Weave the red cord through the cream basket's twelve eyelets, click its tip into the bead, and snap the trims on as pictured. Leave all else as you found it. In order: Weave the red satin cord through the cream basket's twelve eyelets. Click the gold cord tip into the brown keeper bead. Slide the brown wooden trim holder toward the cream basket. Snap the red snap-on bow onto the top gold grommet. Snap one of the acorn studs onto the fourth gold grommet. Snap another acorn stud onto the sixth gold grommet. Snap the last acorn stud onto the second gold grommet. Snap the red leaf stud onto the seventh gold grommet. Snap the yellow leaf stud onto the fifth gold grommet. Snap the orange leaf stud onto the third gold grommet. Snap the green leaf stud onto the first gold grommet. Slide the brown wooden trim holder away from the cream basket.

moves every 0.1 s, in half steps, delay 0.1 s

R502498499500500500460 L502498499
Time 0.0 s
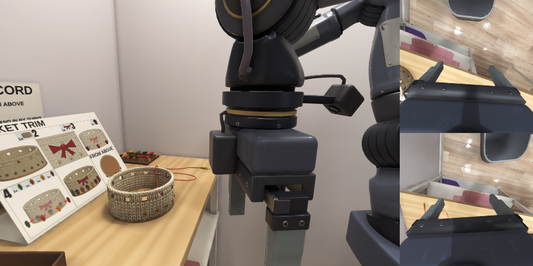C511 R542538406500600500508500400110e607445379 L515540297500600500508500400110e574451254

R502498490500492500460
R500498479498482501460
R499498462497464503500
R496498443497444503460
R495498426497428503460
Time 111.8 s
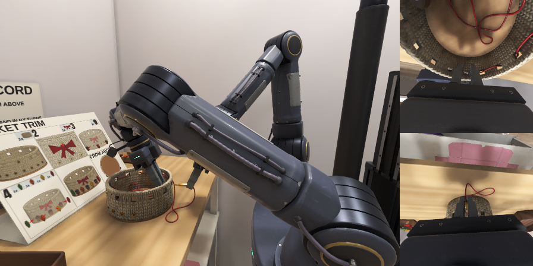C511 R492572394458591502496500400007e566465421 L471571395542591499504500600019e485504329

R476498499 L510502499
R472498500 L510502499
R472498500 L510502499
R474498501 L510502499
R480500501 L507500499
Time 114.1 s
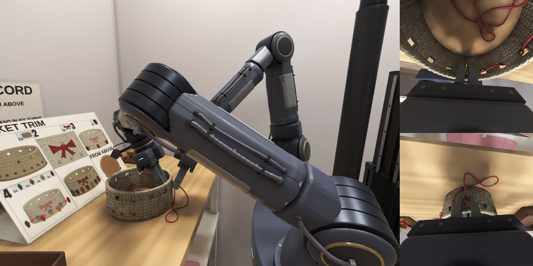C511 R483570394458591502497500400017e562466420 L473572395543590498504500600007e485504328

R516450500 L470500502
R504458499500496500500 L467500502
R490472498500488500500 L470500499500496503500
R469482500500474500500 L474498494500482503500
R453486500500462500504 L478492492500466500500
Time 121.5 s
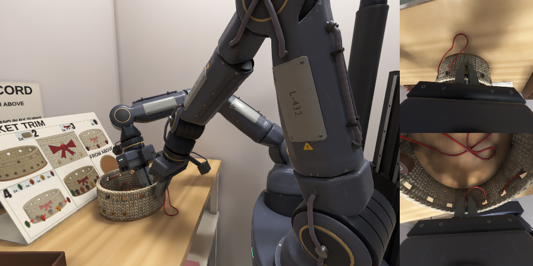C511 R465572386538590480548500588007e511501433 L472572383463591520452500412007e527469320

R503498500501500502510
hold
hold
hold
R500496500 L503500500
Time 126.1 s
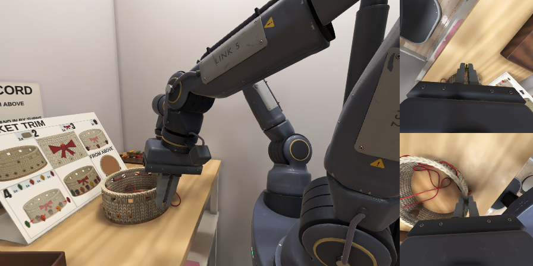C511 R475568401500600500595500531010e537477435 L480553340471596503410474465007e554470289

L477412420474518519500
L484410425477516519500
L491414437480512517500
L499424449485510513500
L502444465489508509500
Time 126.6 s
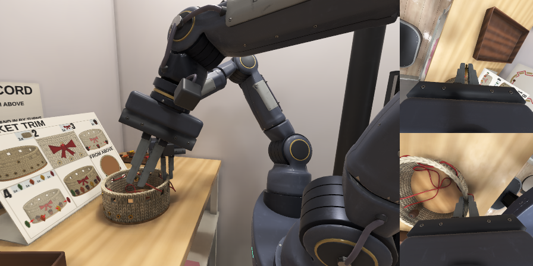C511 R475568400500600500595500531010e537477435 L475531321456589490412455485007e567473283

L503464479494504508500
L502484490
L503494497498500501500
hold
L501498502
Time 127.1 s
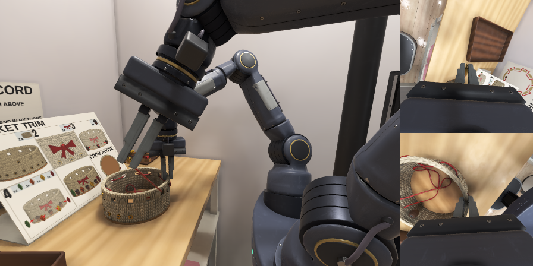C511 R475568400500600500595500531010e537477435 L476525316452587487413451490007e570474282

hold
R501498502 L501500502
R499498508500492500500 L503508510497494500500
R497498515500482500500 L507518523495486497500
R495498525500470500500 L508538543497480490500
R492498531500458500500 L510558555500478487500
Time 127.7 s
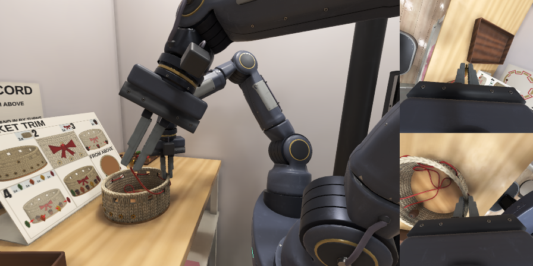C511 R474568403500600500590500543010e537478437 L476529321456588481413453483007e564472285

R484498540500446500500 L509570563505476488500
R478498542500440500500 L510572565508478488500
R472498542500436500500 L519562575512488487500
R469500537500434500500 L528546586515500487500
R471498527500442500500 L532534591518506487500
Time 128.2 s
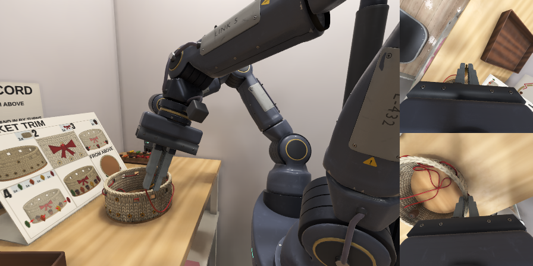C511 R467568414500600500554500584010e534482444 L480546340470594483412466468007e547469293

R473498520500452500500 L532534591518508487500
R478500514500464500500 L532534588521510488500
R484498509500472500514 L534534587524514488500
R493498504500484500500 L531534584527516488500
R498496501500494500511 L530536582529518488500
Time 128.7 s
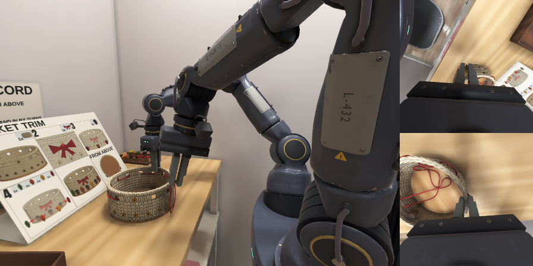C511 R461568417500600500526500597010e530486446 L488555364480598504405482473007e538469299

R503484500500500500500 L530536579529518488500
R502468499 L530534579531520490500
R502460499 L527532572531522490500
R502462499500502500500 L521528558529522491500
R510476494500510497500 L514520541526520494500
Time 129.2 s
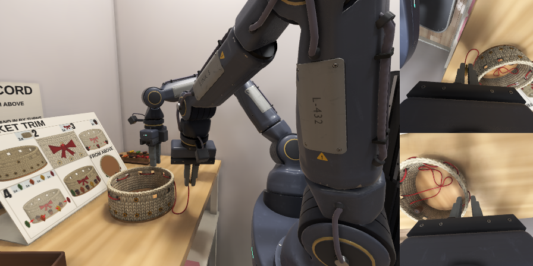C511 R461561417500600500526500597021e532484446 L495565384494594532401498488007e529470304

R520490486498520494500 L508514522521518498500
R537500476494538487500 L504506507513510500500
R554502468490556482500 L501500502506504500500
R569502460486570480500
R576502454483580480500
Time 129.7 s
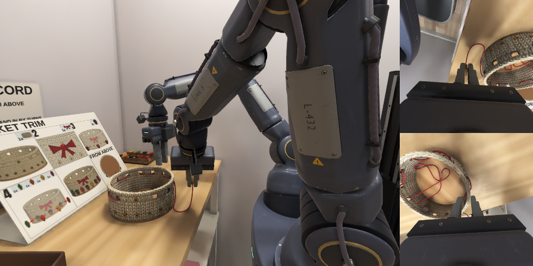C511 R472560411510599491562501579021e536481445 L496567387498590543400500496007e526472302

R578502450479582481500
R575502452476580484500
R573502456476578487500
R564502461478568492500
R546502471483550496500
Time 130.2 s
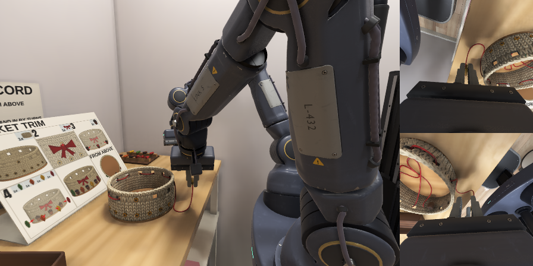C511 R491561399507593464598500519021e553474448 L496567387498591542400500496007e526472302

R531500481487532498500
R516500491493516498500
R507498496497506500500
hold
hold
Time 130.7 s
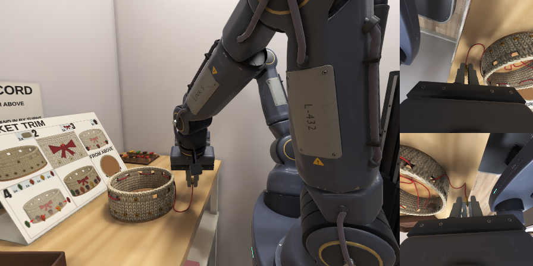C511 R495562396502591458600500503021e559472448 L496567387498591542400500496007e526472302

R502504496
R502510493
R502516493
R501520492
R501518492498500501500
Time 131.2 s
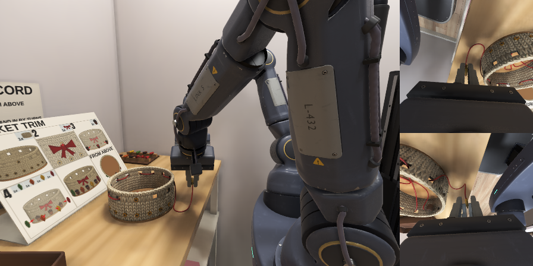C511 R495565395502591458600500504021e556473448 L496567387498591542400500496007e526472302

R502512493498500501479
R503506497
hold
hold
hold
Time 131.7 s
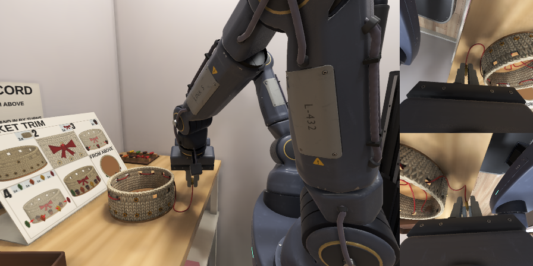C511 R495567394501590457600500504008e555473448 L496567387498591542400500496007e526472302

hold
L503500500500500500515
hold
hold
hold
L502496499
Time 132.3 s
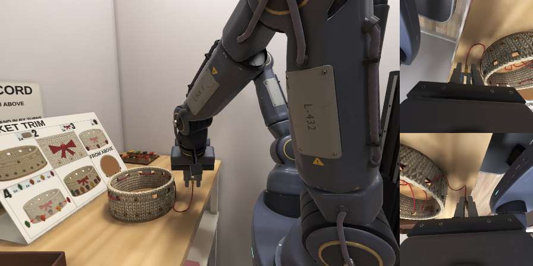C511 R495567394502590457600500504007e555473448 L496567387498591542400500496022e526472302

R500502500500504500500 L500486494500504500500
R501504502500510500500 L499474490500510500500
R503506503500518500500 L497472490500516500500
R503506503501526502500 L492478494500522500500
R501508502500540500500 L481486503500540500500
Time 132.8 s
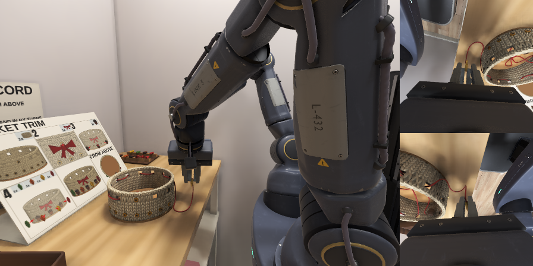C511 R495568395496590457600500491007e557473448 L495562385503591542400500507022e527472300

R500506503500554500500 L469494510500558500500
R500506503500566500500 L456498516500574500500
R501506502501572502500 L449498520500584500497
R501506502501574502500 L449498520500584500500
R503504503500572500500 L453500519500580500500
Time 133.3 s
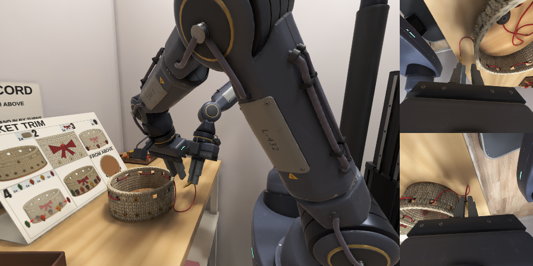C511 R495570395472590467577501436007e566469444 L483561389529590531427500568019e504483307

R504504502499570498500 L460500518501572502500
R501504502500570500500 L466500516501564502500
R500504500502568499500 L473500515500554503500
R503502500500566500500 L481508511498546501500
R501502502500558500500 L489518509500538500500
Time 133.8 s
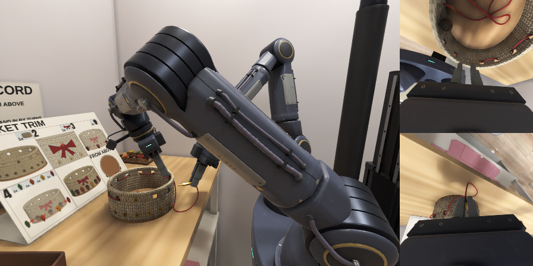C511 R495572396459591489526500403007e568466434 L474561393541591511475500597019e490496321

R501500502500542500500e498494460 L494530508500530500500
R500500500500528500500 L495538510500526500500
R502500499500514500500 L497536505500520500500
L498528504501514502500
L501514502
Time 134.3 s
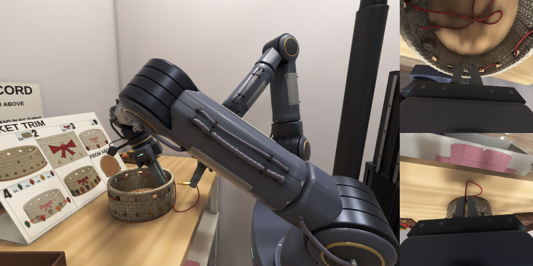C511 R495572396458591499503500400007e568465428 L472570395543590502496500600019e486503327

hold
hold
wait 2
R497498500
R492498499 L504500499
R486500499 L507502499
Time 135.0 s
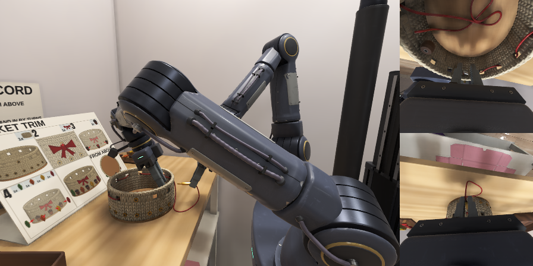C511 R494572396458591499503500400007e567465428 L472571395542591502497499600019e486503327

R483500499 L508502501
R477498498 L508502501
R472498498 L511502501
R470498499 L512502498
R473498499 L510502499
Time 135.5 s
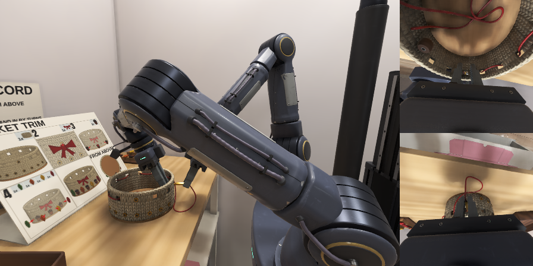C511 R488572396458591499503500400007e562466425 L474572395542591502497499600019e486502327

R479498500 L507500499
R486498499 L506500500500500500481
hold
hold
hold
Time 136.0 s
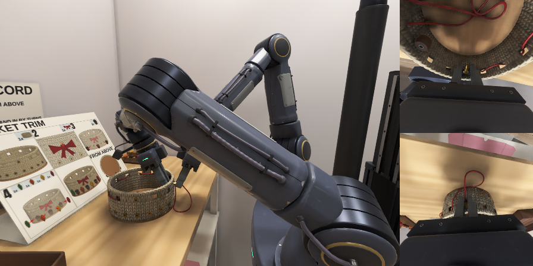C511 R484572396458591499503500400007e560467424 L475572395542591502497500600019e486502326

hold
hold
R502500499500500500510
hold
hold
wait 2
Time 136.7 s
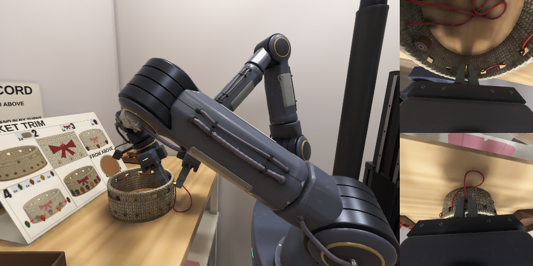C511 R484572396458591499503500400014e560467424 L475572395542591502497500600007e486502326

hold
R503494500
R508480501 L493498498
R513464500 L482498497
R516452500 L472500498
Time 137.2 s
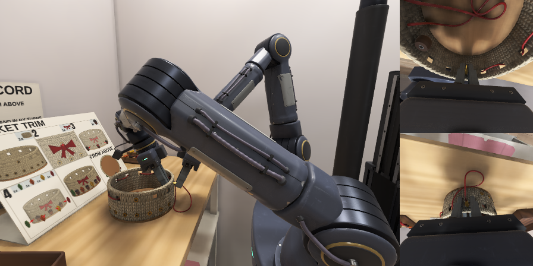C511 R485570396458591499503500400017e563466427 L474572395542591502497499600007e486503327

R513448500500498500500 L465500498
R493458498500488500500 L463500497498496501500
R470474499500476500504 L469498495498488501500
R451484497500460500500 L474492491500464500500
R442490497500448500500 L478488487500442500500
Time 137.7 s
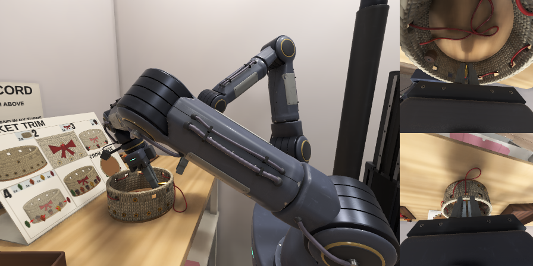C511 R482559396458591493516500401017e565467432 L465572395542591504490500599007e484505327

R443498498500436500500 L479486481500422500500
R449502501500428500500 L480484480501412502500
R453508503498418501500 L485482482501410502500
R453510506498412501500 L487482482500414500500
R461510507498424501500 L490486485502432499500
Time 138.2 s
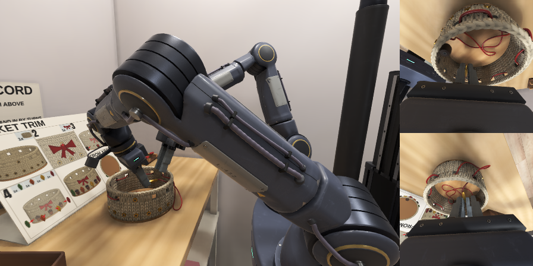C511 R467560396472591469573499431021e547474441 L460568390527591532424500565007e493493311

R473508505498442501500 L492490488502450499500
R487504503500466503500 L499494493500472500500
L502496499
R503498500501498502500 L503498500
L502498499500500500500
